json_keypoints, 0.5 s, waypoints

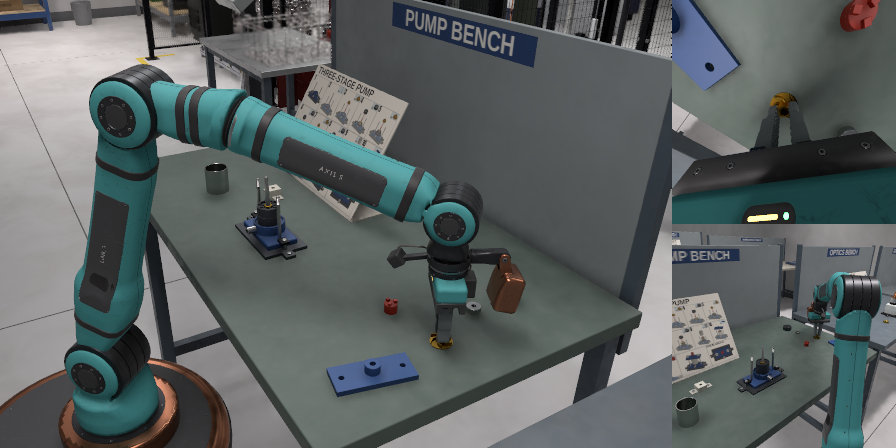R 496 -552 26, 0 0 -100, 59 81 0, 15. Camera -152 -1163 694, 51 72 -47, 82 -57 0
{"arm": {"points": [495.3, -552.0, 145.9, 485.3, -566.3, 25.9, 506.0, -537.9, 25.9]}}

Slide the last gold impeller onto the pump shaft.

{"arm": {"points": [493.3, -532.7, 178.4, 487.6, -540.9, 58.4, 499.2, -524.3, 58.5]}}
